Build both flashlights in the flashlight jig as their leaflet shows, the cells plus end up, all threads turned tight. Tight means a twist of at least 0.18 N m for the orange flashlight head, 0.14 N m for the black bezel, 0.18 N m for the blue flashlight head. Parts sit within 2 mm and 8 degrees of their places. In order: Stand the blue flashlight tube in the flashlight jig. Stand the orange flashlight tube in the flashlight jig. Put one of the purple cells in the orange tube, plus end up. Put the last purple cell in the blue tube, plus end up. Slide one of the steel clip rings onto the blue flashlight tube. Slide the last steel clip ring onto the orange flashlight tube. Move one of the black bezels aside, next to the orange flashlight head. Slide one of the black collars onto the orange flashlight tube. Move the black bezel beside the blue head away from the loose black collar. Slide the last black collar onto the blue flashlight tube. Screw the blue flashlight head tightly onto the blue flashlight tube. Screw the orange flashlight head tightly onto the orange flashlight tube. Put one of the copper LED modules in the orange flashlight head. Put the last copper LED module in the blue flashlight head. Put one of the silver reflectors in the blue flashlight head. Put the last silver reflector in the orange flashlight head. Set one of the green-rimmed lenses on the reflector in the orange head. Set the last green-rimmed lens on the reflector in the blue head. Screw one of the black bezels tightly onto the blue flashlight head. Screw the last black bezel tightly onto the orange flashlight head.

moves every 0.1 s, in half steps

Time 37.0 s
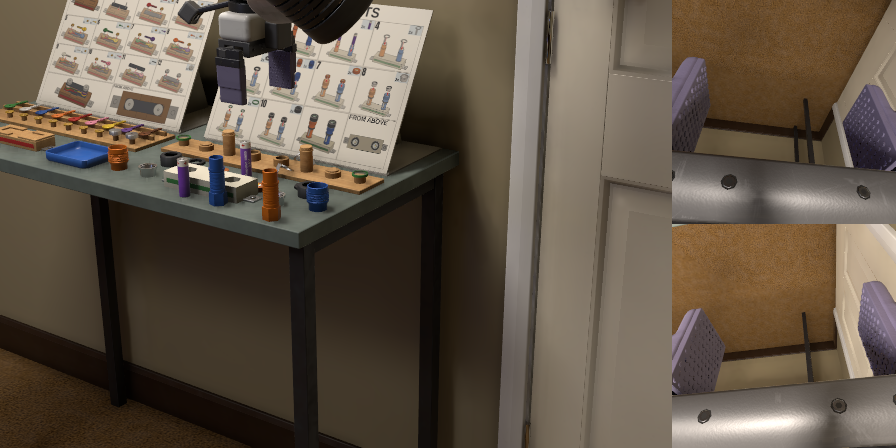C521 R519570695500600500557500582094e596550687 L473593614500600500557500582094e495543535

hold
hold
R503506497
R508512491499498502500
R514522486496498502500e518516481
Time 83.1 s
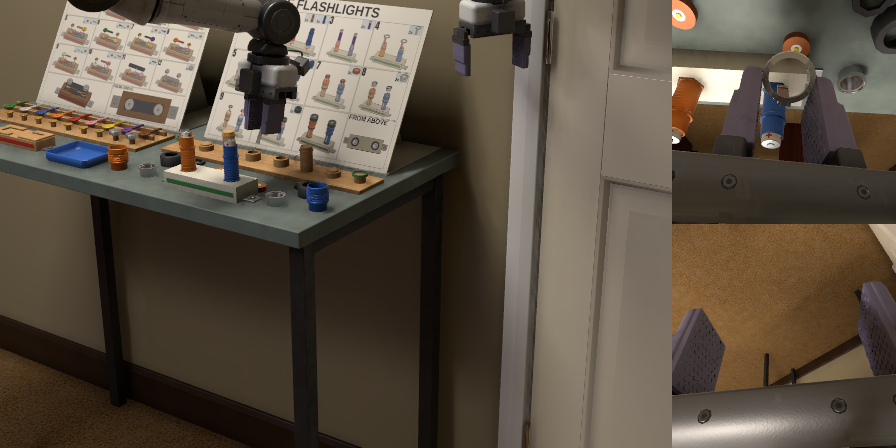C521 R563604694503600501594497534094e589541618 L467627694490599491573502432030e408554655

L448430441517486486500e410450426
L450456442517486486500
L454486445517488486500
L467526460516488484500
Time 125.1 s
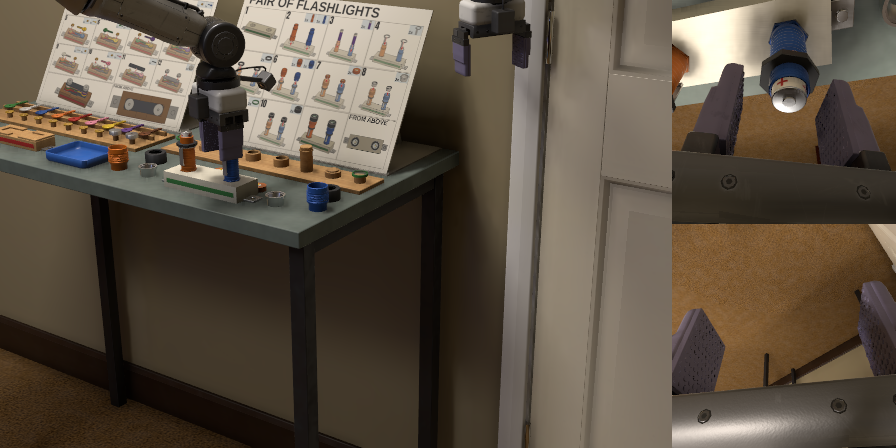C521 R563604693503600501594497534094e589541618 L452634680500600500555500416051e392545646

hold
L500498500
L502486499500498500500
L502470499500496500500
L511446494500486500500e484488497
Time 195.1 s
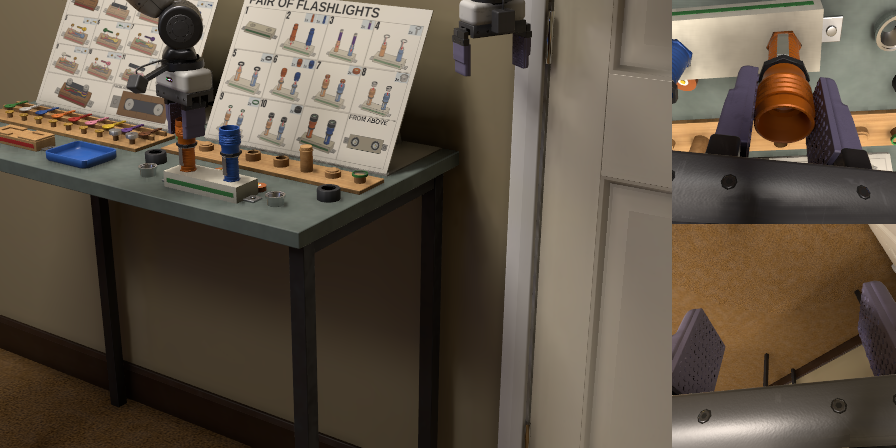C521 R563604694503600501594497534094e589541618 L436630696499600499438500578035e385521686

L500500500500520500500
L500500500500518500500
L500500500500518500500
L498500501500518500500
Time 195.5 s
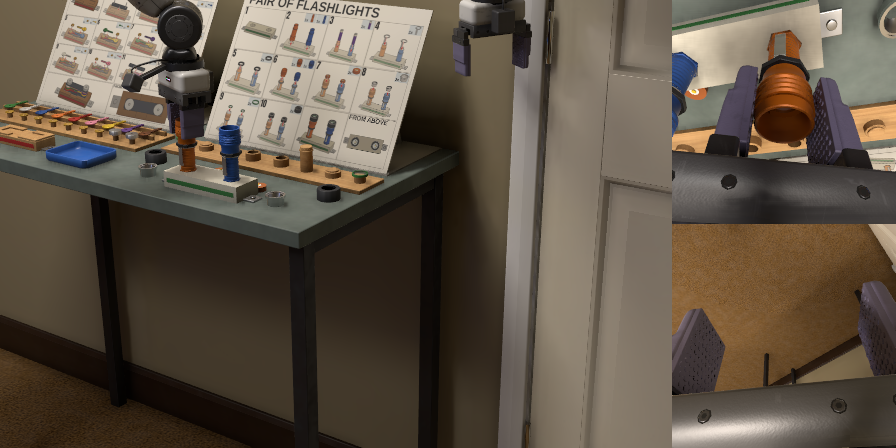C521 R563604694503600501594497534094e589541618 L436630696499600500448500585036e386520688

L498500501500518500500
L500500500500516500500
L500500500501516502500
L500500500501516502500
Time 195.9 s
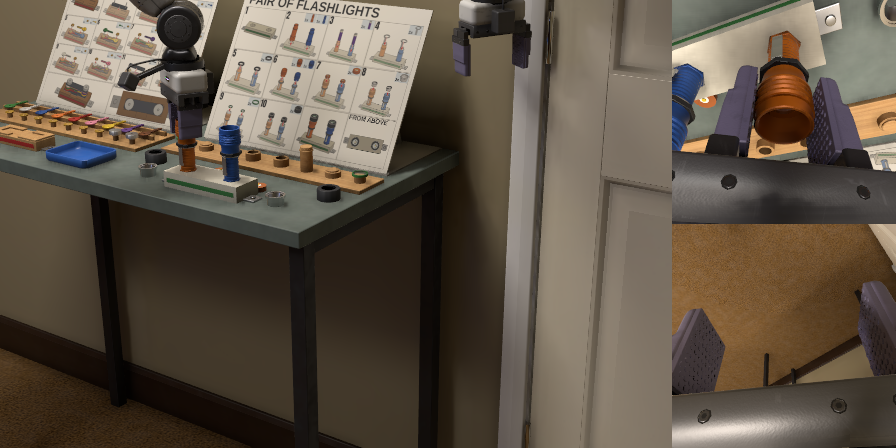C521 R563604694503600501594497534094e589541618 L436630696499600500458500591036e387519690

L501500502500516500500
L500500500500516500500
L500500500500512500500
hold
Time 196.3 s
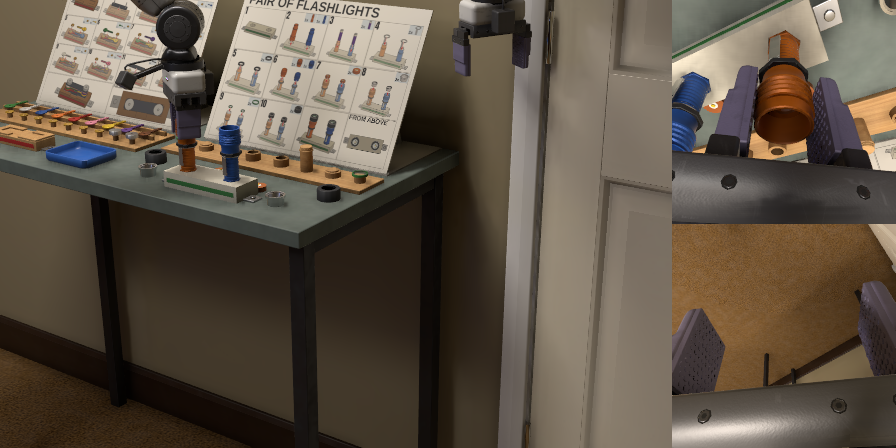C521 R563604694503600501594497534094e589541618 L436630696499600500467500594035e388519692

hold
L500500500500500500510
hold
hold
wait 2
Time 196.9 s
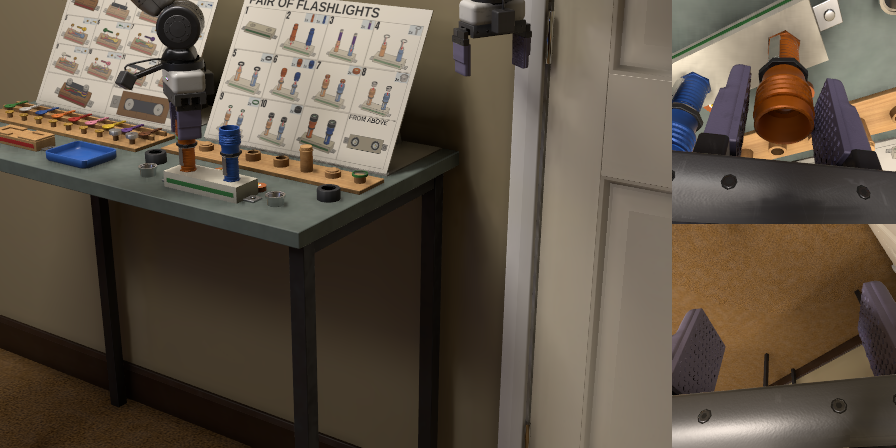C521 R563604694503600501594497534094e589541618 L436630696499600500467500594045e388518692

hold
L500500500500498500500
L500500500500464500500
L500500500500418500500
L499500498500394500500
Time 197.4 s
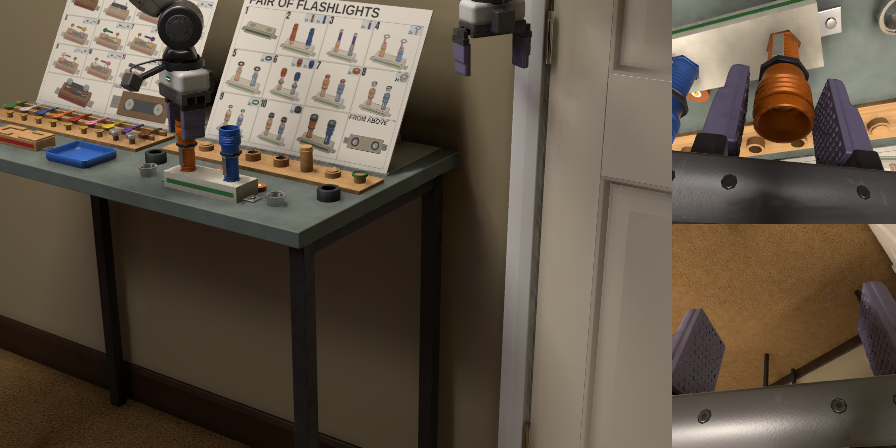C521 R563604694503600501594497534094e589541618 L436630696499600499441500581045e386521687

L500500500500390500500
L500500500500392500500
L500500500501390502500
L500500500501390502500
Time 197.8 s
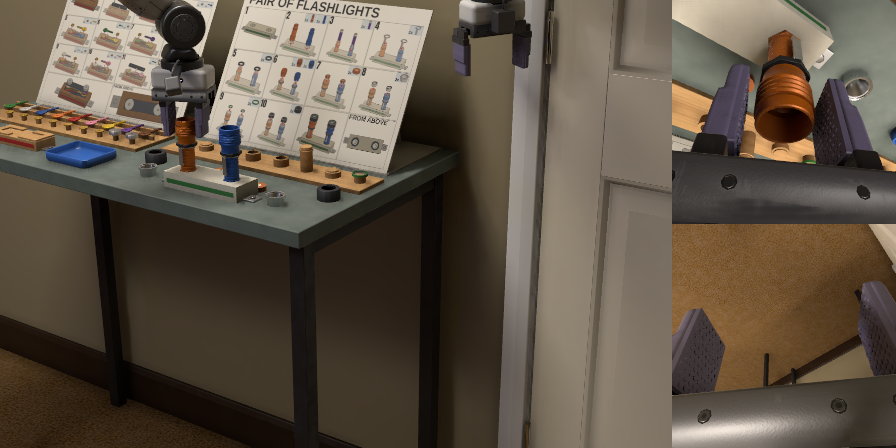C521 R563604694503600501594497534094e589541618 L436630696499600498401500511045e383527674

L500500500502390499500
L500500500502390499500
L500500500500394500500
L503500501500428500500
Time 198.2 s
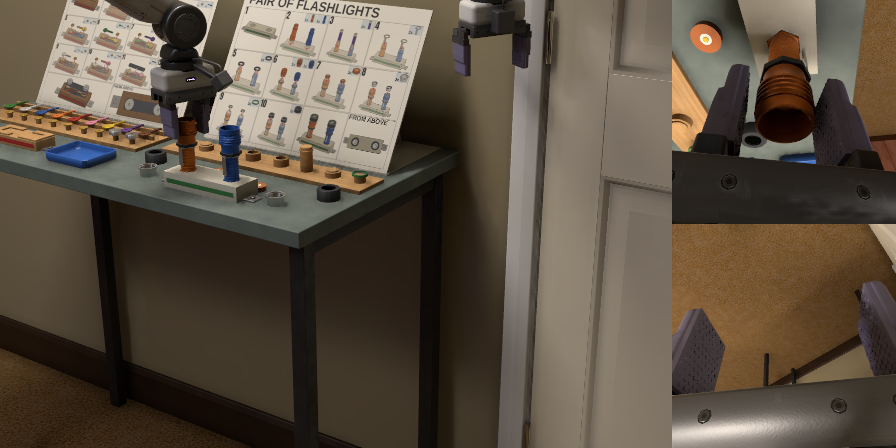C521 R563604694503600501594497534094e589541618 L436630696501600499425500434045e383532663

L500502500501472502500
hold
L500500500500500500500
L500500500500500500460
L500500500500500500460
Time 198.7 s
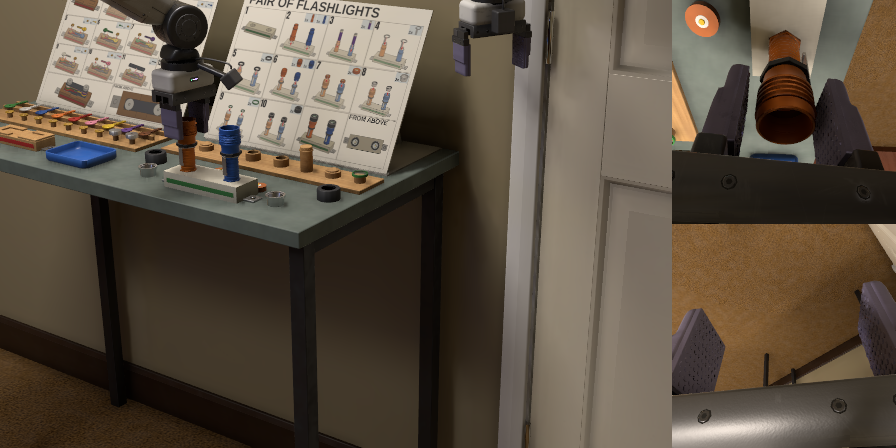C521 R563604694503600501594497534094e589541618 L436630696500600499434499425045e383533661

L501500497500500500460
L501500497500500500460
L500500500500502500490
L500500500500502500490
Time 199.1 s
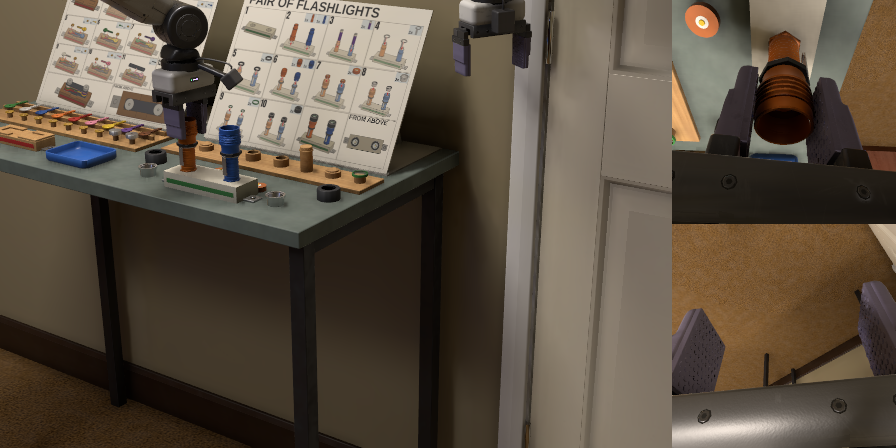C521 R563604694503600501594497534094e589541618 L436630696500600499433499425035e383533661

L500500500500502500490
L500500500500514500500
L500500500500534500500
L500500500500544500500
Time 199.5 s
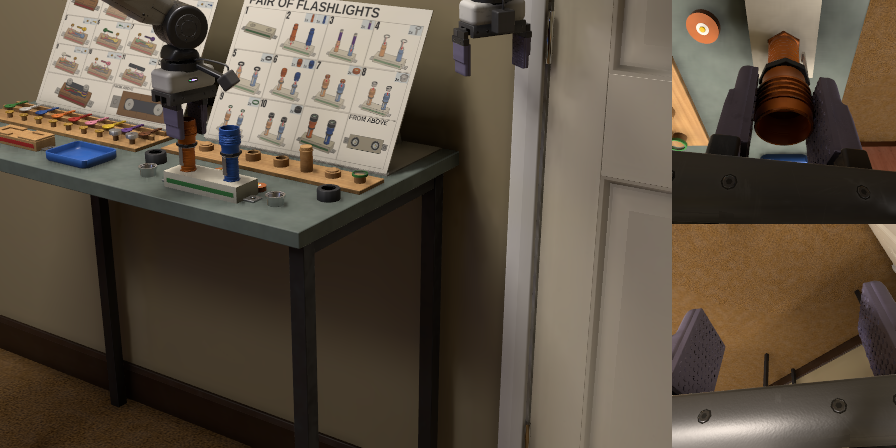C521 R563604694503600501594497534094e589541618 L436630696500600499425499434035e383532663

L500500500500548500500
L500500500500550500500
L500500500498548501500
L501498502498536501500
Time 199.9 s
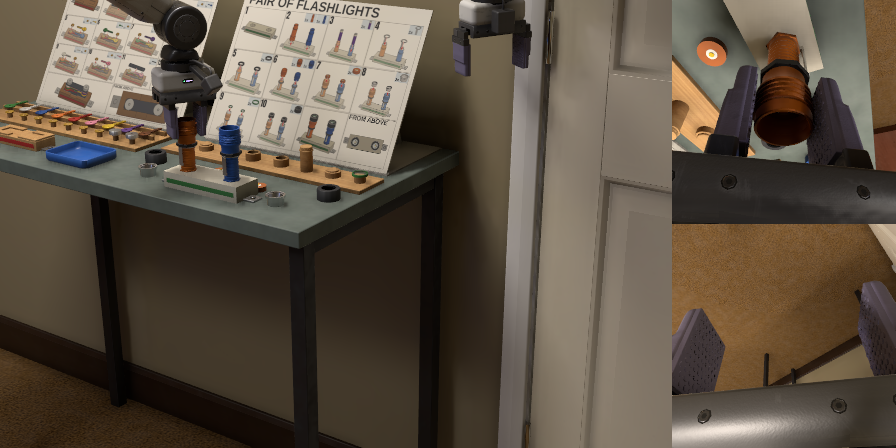C521 R563604694503600501594497534094e589541618 L436630696500600499407499464036e382530667

L500498500500524500500
L501500502500518500500
L500500500500516500500
L500500500500514500500
